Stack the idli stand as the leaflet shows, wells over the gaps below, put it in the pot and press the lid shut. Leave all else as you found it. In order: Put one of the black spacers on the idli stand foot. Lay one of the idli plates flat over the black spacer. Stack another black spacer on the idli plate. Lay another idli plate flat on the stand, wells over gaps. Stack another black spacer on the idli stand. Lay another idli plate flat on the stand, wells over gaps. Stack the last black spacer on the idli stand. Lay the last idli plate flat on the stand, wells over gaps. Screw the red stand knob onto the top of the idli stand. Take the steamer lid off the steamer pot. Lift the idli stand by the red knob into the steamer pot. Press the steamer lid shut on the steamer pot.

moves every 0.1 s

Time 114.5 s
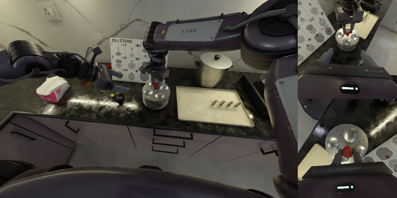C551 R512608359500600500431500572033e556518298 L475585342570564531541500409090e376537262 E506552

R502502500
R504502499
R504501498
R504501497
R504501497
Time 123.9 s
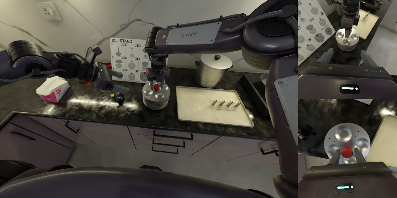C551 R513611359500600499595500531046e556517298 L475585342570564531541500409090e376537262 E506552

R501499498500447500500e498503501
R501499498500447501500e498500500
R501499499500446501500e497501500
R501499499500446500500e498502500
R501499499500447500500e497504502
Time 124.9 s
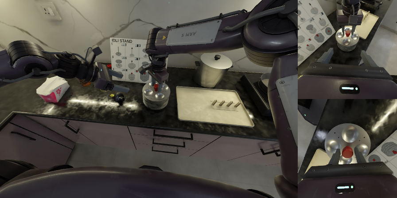C551 R513611358500600499444501583046e555515296 L475585342570564531541500409090e376537262 E506552

R501500499
R501500499500501500460
R501500498500501500460
R501499498500500501460
hold
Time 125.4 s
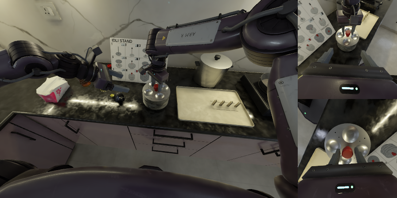C551 R513611358500600499440501580046e555515296 L475585342570564531541500409090e376537262 E506552

hold
R501500498500500500466
R501500498500504500500
R501500499500523500500
R501500499500544500500
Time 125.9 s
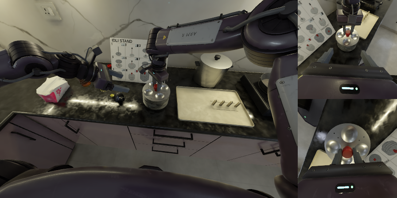C551 R513611359500600499453500588033e556516297 L475585342570564531541500409090e376537262 E506552

R501500499500553499500
R501500499500554499500
R502500498500554500500
R502500498500554500500
R501500499500555500500
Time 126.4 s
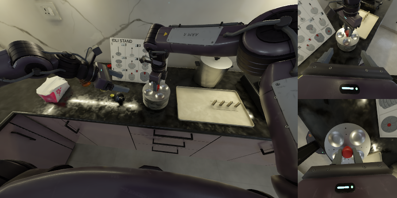C551 R513611358500600500550500587033e559523300 L475585342570564531541500409090e376537262 E506552

R501501498500555500500e498509503
R501501499500554500500e495503501
R501501499500554500500e495500500
R501501498500554500500e496502501
R501501498500554500500e496503501
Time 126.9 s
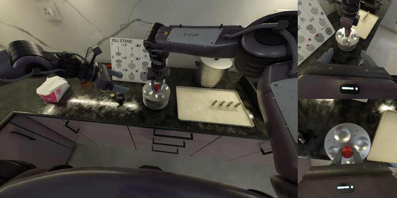C551 R513611359500600500600500501033e560525301 L475585342570564531541500409090e376537262 E506552

R501501498500555500500e496502501
R501501498500554500500e496502501
R501501498500554500500e496503501
R501501498500554500500e496503501
R501501499500555500500e496502501
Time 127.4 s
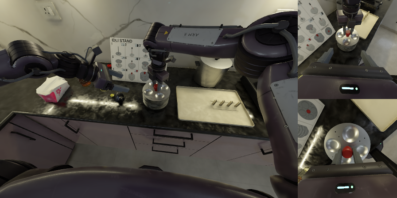C551 R513611359500600500552500415033e560525301 L475585342570564531541500409090e376537262 E506552

R501501499500555500500e495502501
R501501498500554500500e496502501
R501501498500554500500e497503501
R501501499500554500500e497502500
R501501499500554500500e496501500
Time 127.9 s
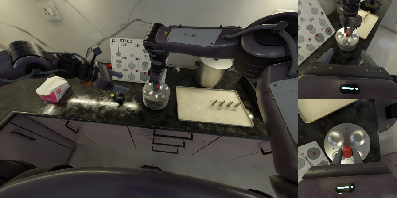C551 R513611359500600500454500411033e559525301 L475585342570564531541500409090e376537262 E506552

R501501498500555500500e497503501
R501501499500554500500e499503500
R501501499500554500500e497504501
R501501499500555500500e497506502
R501501499500555500500
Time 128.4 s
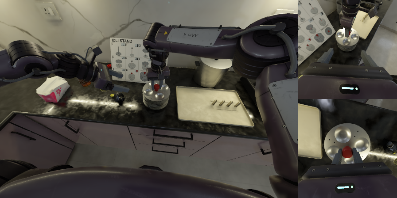C551 R513611359500600499400500494033e559526302 L475585342570564531541500409090e376537262 E506552

R501501499500551500500
R501501499500531500500
R501501499500511500500
hold
hold
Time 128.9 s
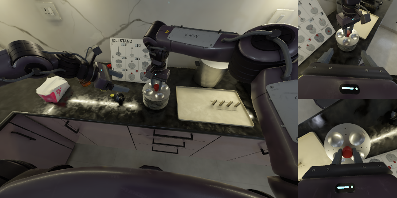C551 R513611359500600499409500542033e560529303 L475585342570564531541500409090e376537262 E506552

R501501499500499500513
R501500499500495500500
R501500499500476500500e495492497
R501500498500456500500
R501498498500447500500
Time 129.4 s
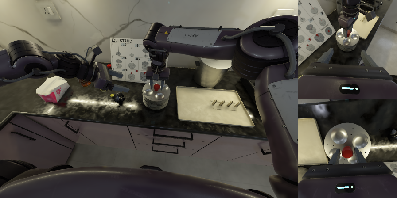C552 R513612358500600499400500499046e559526301 L475585342570564531541500409090e376537262 E506552

R501498498500445500500
R501499498500445500500e493488495
R501500498500446501500
R501500498500446501500
R501499498500445500500
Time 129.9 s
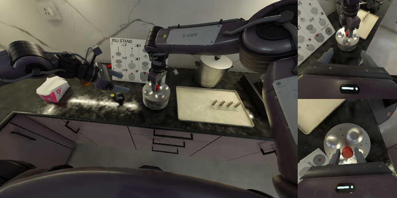C551 R513612358500600499450499413046e557520299 L475585342570564531541500409090e376537262 E506552

R501499499501445500500e493496498
R501499499501446500500e496500500
R502499498500446500500e497502501
R501499498500446500500e496501500
R501500499500445500500e497502500
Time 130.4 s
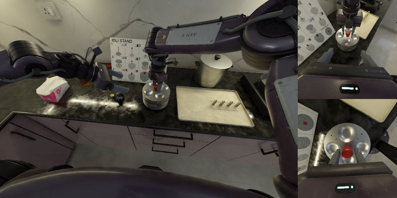C551 R513611358500600500549500413046e556518298 L475585342570564531541500409090e376537262 E506552

R501499499500445500500e497503501
R501499498500446500500e497502501
R501500498500446500500e498502501
R501500499500445500500e498503501
R501499499500445501500e497502501
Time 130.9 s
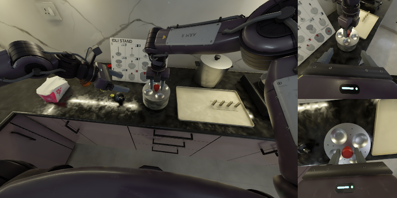C551 R513612359500600500600500498046e556518298 L475585342570564531541500409090e376537262 E506552

R501499498500445501500e497502501
R501499498500446500500e497502500
R501499498500446500500e496502501
R501499499500445500500e497502501
R501500499500445500500e498503501
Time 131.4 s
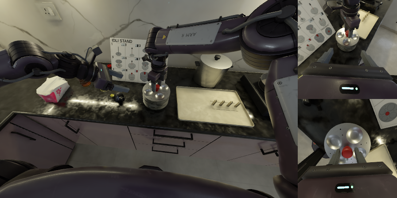C551 R513612359500600499553500585046e556518298 L475585342570564531541500409090e376537262 E506552

R501500498500446500500e498503501
R501499498500446501500e498502501
R501499499500445501500e497501500
R501499499500445500500e495500499
R501499498500449500500
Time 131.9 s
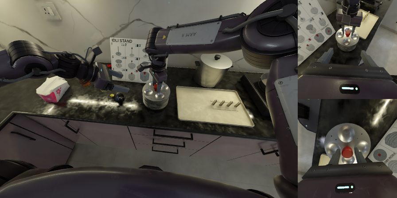C551 R513611359500600499463501593046e556517297 L475585342570564531541500409090e376537262 E506552

R501500498500469500500
R501499499501489500500
hold
R501499499500501500460
R501500498500501500460
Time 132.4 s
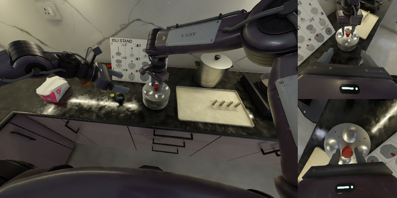C551 R513611359500600500439500579046e555515297 L475585342570564531541500409090e376537262 E506552

R501500498500500500460
hold
hold
R501499499500500500464
R501499499500504500500
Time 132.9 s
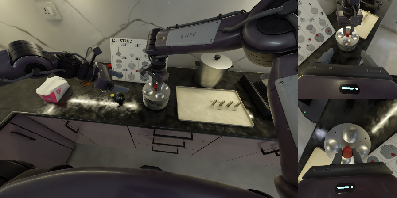C551 R513612359500600500439501579032e554515297 L475585342570564531541500409090e376537262 E506552

R501499499500523500500
R501499499500543500500
R501499499500552500500
R501499499500554500500
R501500498500554500500
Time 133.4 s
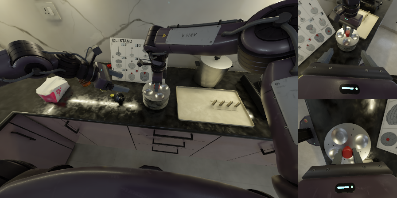C551 R513612359500600499519501598032e557521299 L475585342570564531541500409090e376537262 E506552

R501500498500554500500
R501500499500554500500
R501500499500553500500e500509503
R501501498500554500500e498503501
R501501498500554500500e497501500
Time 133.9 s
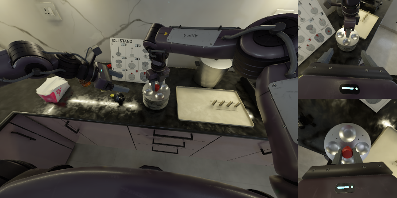C551 R513612359500600499594500535032e559525301 L475585342570564531541500409090e376537262 E506552

R501501499500554500500e497502500
R501501498500553500500e497503501
R501501498500553500500e497502501
R501501498500554500500e497500500
R501501498500554500500e496502501
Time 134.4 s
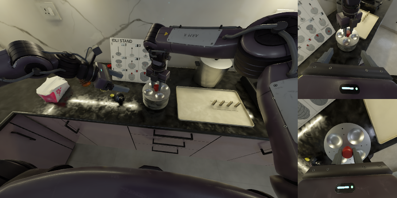C551 R513612359500600500579500438032e559525301 L475585342570564531541500409090e376537262 E506552

R501501499500554500500e496503501
R501501499500554500500e496502501
R501501498500554500500e495502501
R501501498500554500500e496503501
R501501499500554500500e496503501
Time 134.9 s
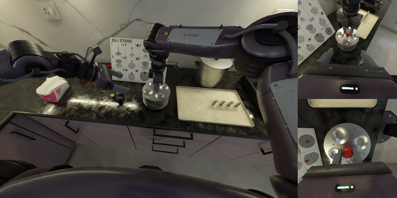C551 R513612359500600500488500401032e560525301 L475585342570564531541500409090e376537262 E506552

R501501499500553500500e495502501
R501501498500553500500e495501501
R501501499500554500500e497503501
R501501499500554500500e497503501
R501501499500554500500e496503501
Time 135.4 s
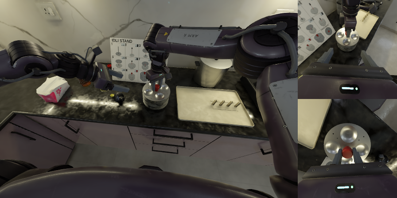C551 R513612359500600500409500458032e559525301 L475585342570564531541500409090e376537262 E506552

R501501499500554500500e497506502
R501501499500554500500
R501501499500550500500
R501501499500531500500e499507502
R501501499500511500500
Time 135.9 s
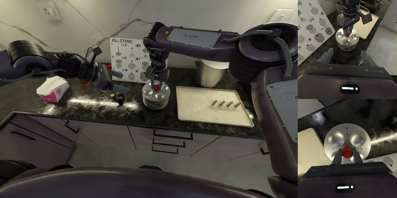C551 R513612359500600500406500535032e560529302 L475585342570564531541500409090e376537262 E506552

hold
hold
R501500499500499500513
R501499499500496500500
R501499499500478500500
R501499499500459500500
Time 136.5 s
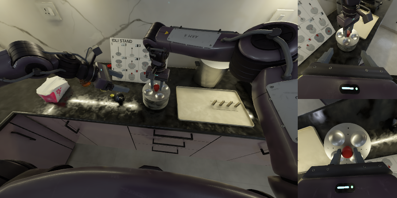C551 R513612359500600500402500522045e560528302 L475585342570564531541500409090e376537262 E506552

R501499498500450500500e494489496
R501498498500449500500
R501498497500449500500
R501499498500449501500
R501500499500449500500e491490495
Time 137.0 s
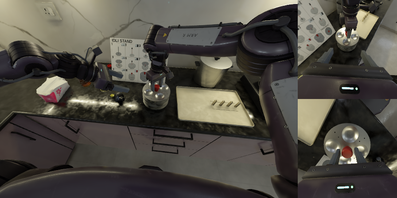C551 R513612359500600500426500433045e558522300 L475585342570564531541500409090e376537262 E506552

R502500499500449500500
R501499498500449500500
R501499498500450500500e495500500
R501499498500450500500e498503501
R501500499500449501500e499504502
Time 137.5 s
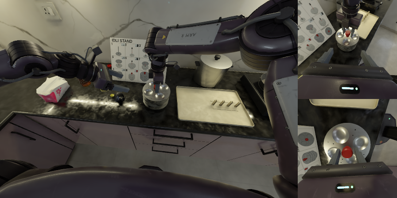C551 R513612359500600499513499401045e556518298 L475585342570564531541500409090e376537262 E506552

R501499499500449500500e498503501
R501499498500449500500
R501499498500449500500e497501500
R501499498501449500500e499504502
R501500499500449500500e499504501
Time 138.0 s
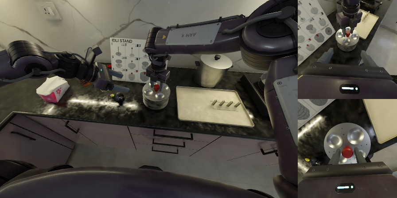C551 R513612359500600500589500455045e556518298 L475585342570564531541500409090e376537262 E506552

R502500499500449500500e497501500
R501500498500449500500e497502501
R501499498500449500500e498502501
R501499499500449501500e497502501
R501499499500453501500e497501500
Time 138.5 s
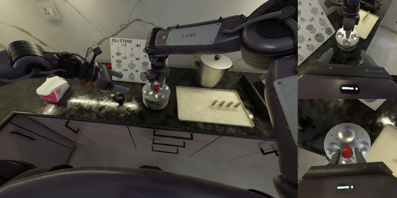C551 R513612359500600500592500539045e556518298 L475585342570564531541500409090e376537262 E506552

R501499498500471500500
hold
hold
R501500499500500500460
R501500499500500500460
